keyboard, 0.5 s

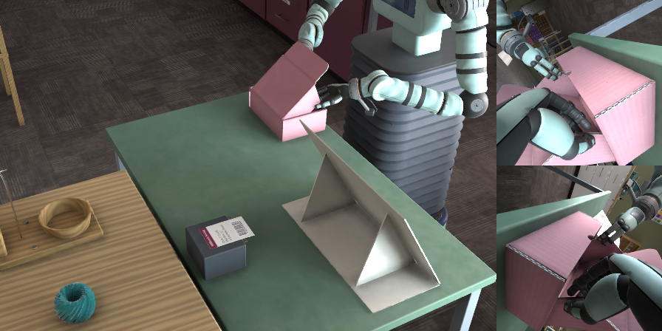R 118 1005 1871, -83 37 -42, 45 0 -89, 6, tips 12 29 104, 18 46 105, 3 48 104. L 209 1004 1688, -84 37 -40, 43 0 -90, 6, tips 13 -29 103, 19 -47 105, 3 -47 104. Base. Camera 1901, 0 59 81, 100 0 0

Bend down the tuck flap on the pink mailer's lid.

R> z21 thumb 0 -6 0 index 0 7 0 middle 0 6 1 L> z20 thumb 0 6 1 index -1 -6 0 middle 0 -6 1
